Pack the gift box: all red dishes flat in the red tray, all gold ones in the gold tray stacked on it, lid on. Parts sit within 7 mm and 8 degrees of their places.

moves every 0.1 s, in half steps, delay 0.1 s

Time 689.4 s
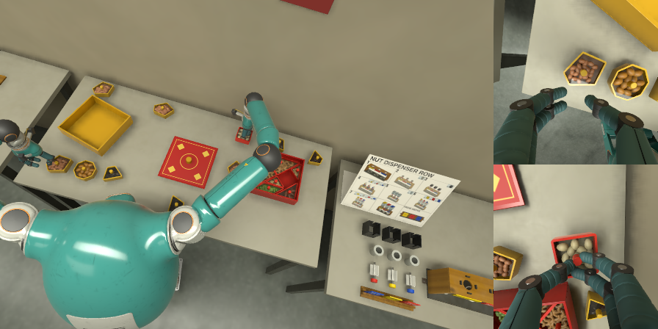C562 R542774428500600500535500594000t500491644i512514647m488500642e548698358 L342770373500600500600500504026t500522646i512479646m488480646e296695316

R566462435498524499500t500509496i500486495m500501500
R568478434498524499500t500508497i500487495m500501501
R568490434500524500500t500507497m500501501
R568498434500524500500t500507497i500486494m500501501
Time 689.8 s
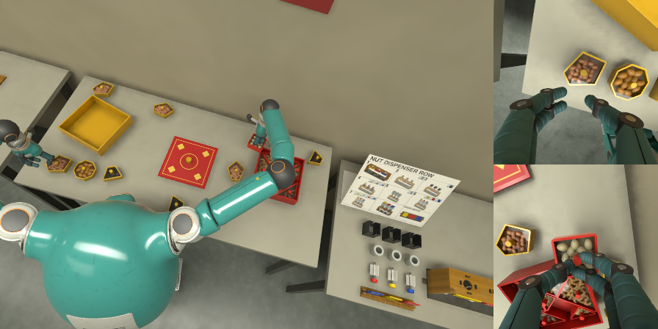C562 R557767414500600500551500586000t500491644i512514647m488501643e558694343 L342770373500600500600500504026t500522646i512479646m488480646e296695316

R566500435498524499500t500506497i500488495m500502500
R566500433497524501500t500505498i500489496m500502501
R566500433500522500500
R568500434500524500500i500487495
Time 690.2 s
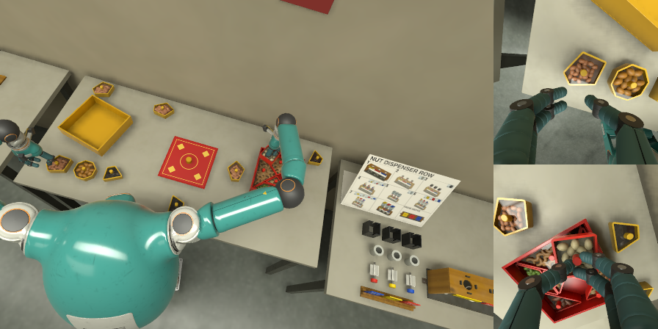C562 R573767398500600500567500574001t500490645i512514647m488503644e565696325 L342770373500600500600500504026t500522646i512479646m488480646e296695316

R568500436498524499500
R562500440498522499500t500507498m500499500
R559500444500520500500
R547500454500516500500t500506498i500489496m500500499e506512462
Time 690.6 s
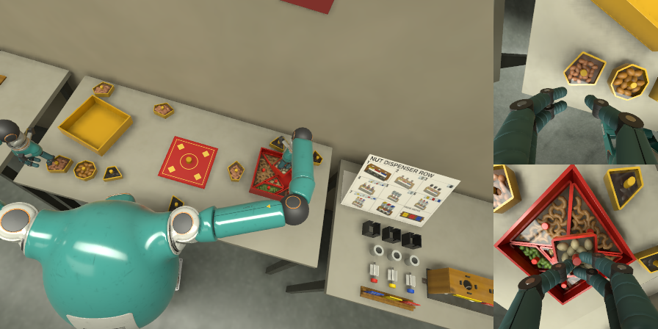C562 R586767385499600500579501562001t500490645i512513647m488503644e568698313 L342770373500600500600500504026t500522646i512479646m488480646e296695316

R534500467500512500500t500505497i500490496m500501500e505512472
R519502481t500503498i500491497m500503501
R509500492501504498500t500503499i500492497
R503504497t500505498i500489496m500501501
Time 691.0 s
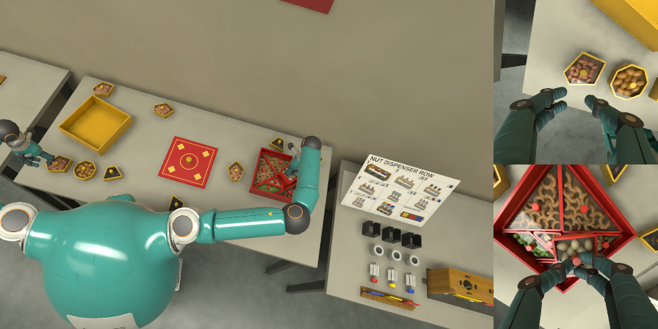C562 R591768380499600500582500557003t500489645i512513647m488504644e568699309 L342770373500600500600500504026t500522646i512479646m488480646e296695316

Rt500507497i500489495m500498499
R500500500
Ri500489496m500499500
hold
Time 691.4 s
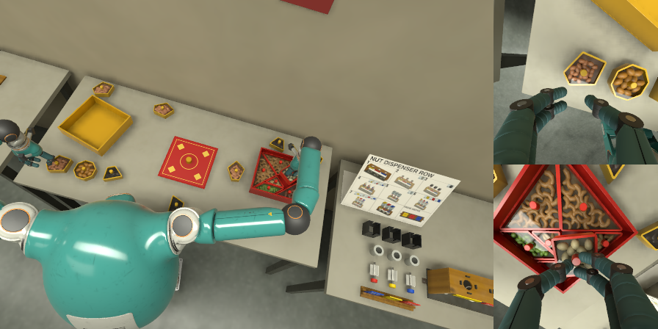C562 R592768380500600500583500556002t500489645i512512647m488504644e568699309 L342770373500600500600500504026t500522646i512479646m488480646e296695316

hold
R500504500503510499500
R501508498505518497500
R501516498503512497500t500506498i500490496
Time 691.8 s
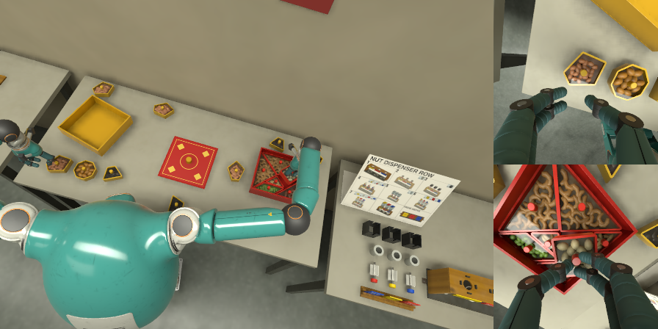C562 R592769380501600501585499552002t500489645i512512647m488504644e568699309 L342770373500600500600500504026t500522646i512479646m488480646e296695316

R500522500
R502524501t500505498m500501500
R503522499i500491496
R503522499t500505498
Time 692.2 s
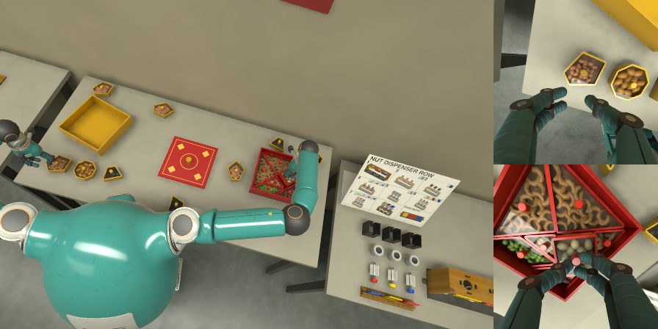C562 R592773379502600502587497549003t500489645i512512647m488504644e569700309 L342770373500600500600500504026t500522646i512479646m488480646e296695316

R501524498
R500524500i500490496
R500524500t500506498
R500524500m500499500
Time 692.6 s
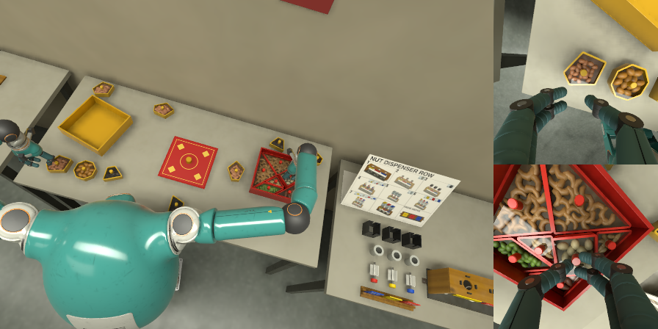C562 R592779379502600502587497550003t500489645i512512647m488505645e568699310 L342770373500600500600500504026t500522646i512479646m488480646e296695316

R500520500
R500514500
R500510500
R500508500t500505498i500491497m500501500
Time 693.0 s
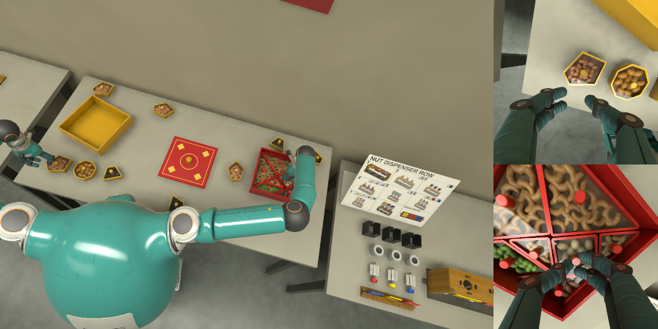C562 R592783379502600502587497550003t500489646i512512647m488504645e568699312 L342770373500600500600500504026t500522646i512479646m488480646e296695316

hold
Rt500504499i500492497
hold
Ri500491496
R500502500
Ri500492497m500501500
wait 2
R500504500t500502499i500496498 L501500504
Rt500499500i500499500m500499500 L503500511500502500500
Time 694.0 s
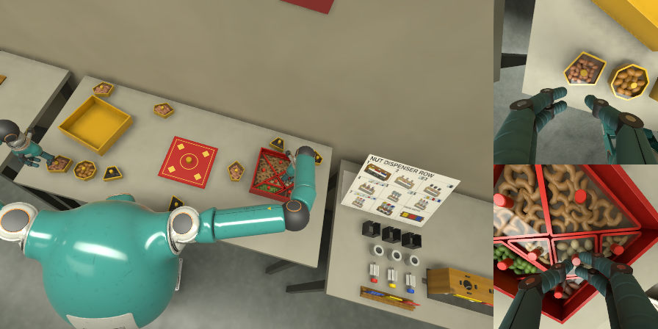C562 R592783379502600502587497550004t500489646i512513647m488506645e568699312 L342770373500600500600500504026t500522646i512479646m488480646e296695316

Rt500498500i500501500m500501500 L504500531500508500500
R500500500t500497500i500502500m500503500 L506500552500512500500
R500494500t500496500i500504499m500505500 L508500577500516500500
R500484500t500491500i500508499m500510501 L509500594500520500500
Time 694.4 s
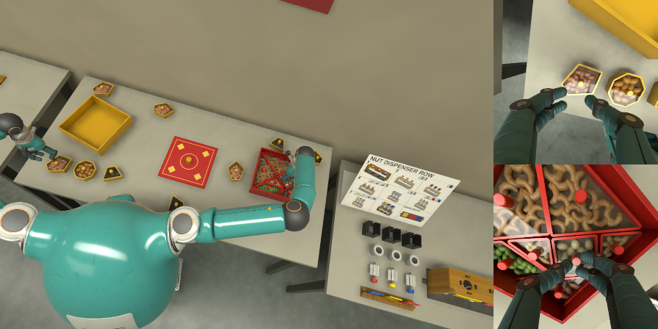C562 R592783379502600502587497550008t500486646i512515647m488507644e568699312 L343770381500600500600500497026t500522646i512479646m488480646e297695322

R493468502t500492500i500507500m500511502 L510500602500522500500
R482456504500496500500i500504500m500509501 L512500605502522501500
R460460508500488500500m500506501 L513502607502522501500e544504584
R437474513500480500500 L513502607502524501500
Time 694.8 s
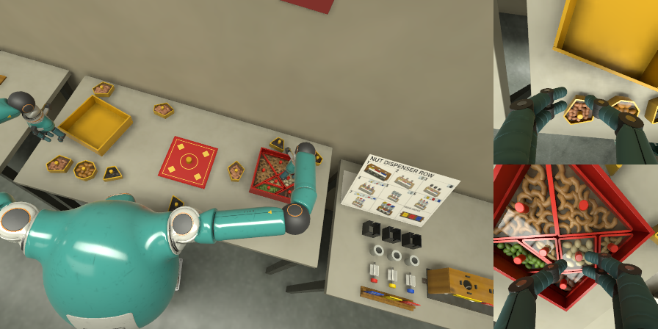C562 R589776380502600502586497551024t500478646i512521646m488518646e568699309 L345770403500600500598500481026t500522646i512479646m488480646e304697340

R416488518500474500500 L511500607502524501500
R405496519500470500500 L509498606502522501500
R399500519500468500500m500501500 L510502604501522503500
R396500520499468502500 L511504601501520503500
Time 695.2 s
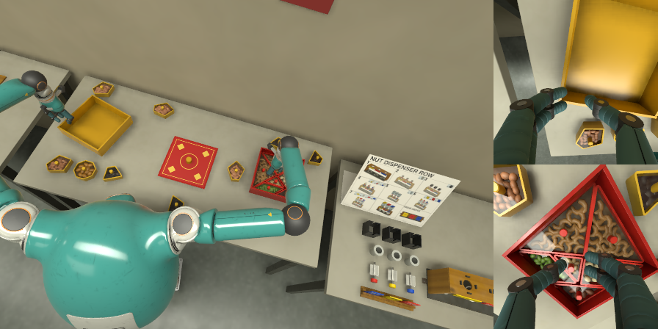C562 R568773384502600503572496570026t500478646i512521646m488520646e568699309 L348770429500600499593500462026t500522646i512479646m488480646e320701361

R396502522497468501500 L508514585502518501500
R396502520500468500500 L505522563502514501500
R394500520500468500500 L502522539502508501500
R396498520499468502500 L500514519
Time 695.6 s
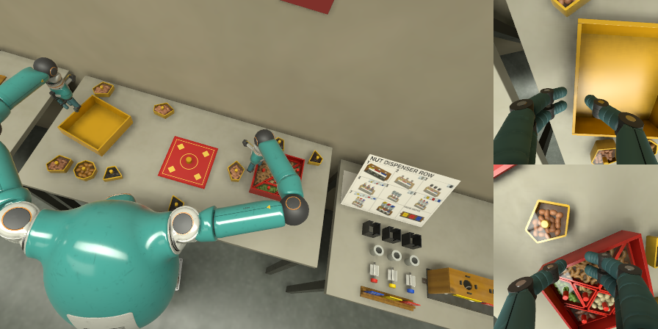C562 R546773389502600503553496585026t500478646i512521646m488521646e567697318 L350774443500600499588500453026t500522646i512479646m488480646e331707371

R396500520499468502500 L499506508
R396500520499468502500e479486565
R396500520500468500500e470480572
R398500521500468500500
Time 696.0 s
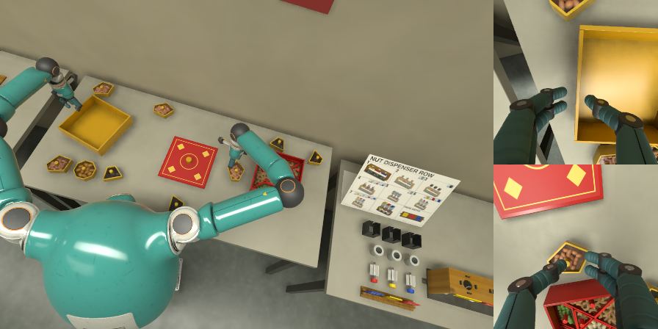C562 R526773393501600503534497594026t500478646i512521646m488521646e564696328 L350774444500600500588500453026t500522646i512479646m488480646e332708372

R396502520500466500500
R396500520499468502500
R396500522499468502500
R398500523500468500500
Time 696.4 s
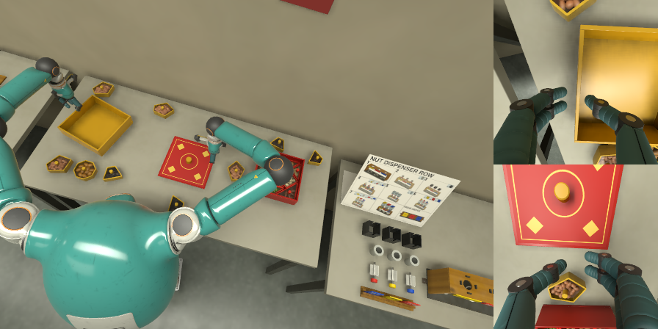C562 R503773398501600503510497599026t500478646i512521646m488521646e556692345 L350775444500600500588500453026t500522646i512479646m488480646e332708372

R398500521498468499500e433490575
R396500520500468500500e429490569
R398500521500468500500e425498566
R398500521500468500500e423502561
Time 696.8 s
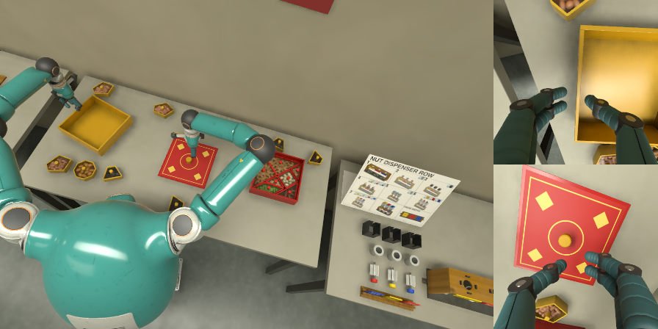C562 R478773403501600502482498598026t500478646i512521646m488521646e538691365 L350775444500600500588500453026t500522646i512479646m488480646e332708372

R396500522499468502500e420504556
R398500521499468502500e418504549
R399504519500468500500e413512547
R396498522500468500500e413510539
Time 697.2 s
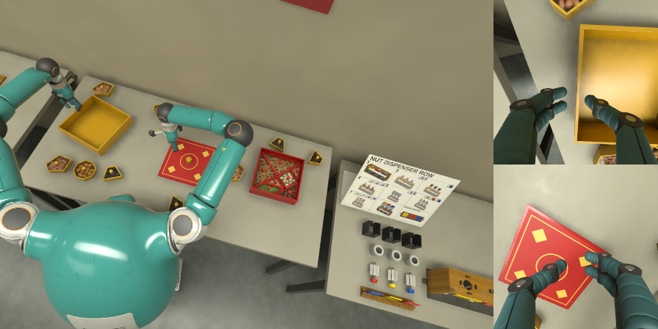C562 R459774407500600501462499592026t500478646i512521646m488521646e524691374 L350775444500600500588500453026t500522646i512479646m488480646e332708372

R396498522500468500500e409512533
R396502520500468500500e406516528
R396500522500468500500e404520523
R398502521500468500500e406526517
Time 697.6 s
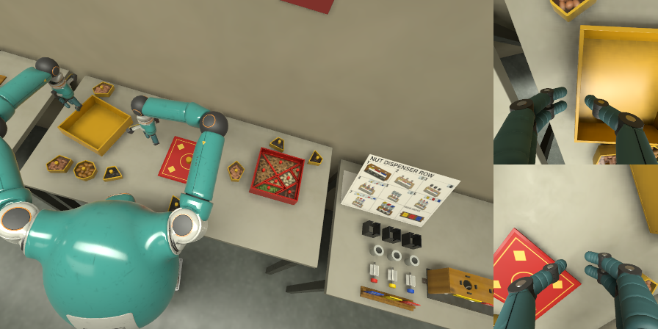C562 R436773412501600501441500581026t500478646i512521646m488521646e504694382 L350774444500600500588500453026t500522646i512479646m488480646e332708372

R396500520499468502500e402524510
R396500520499468502500e398524502
R398500521502468501500
R401500520502468501500
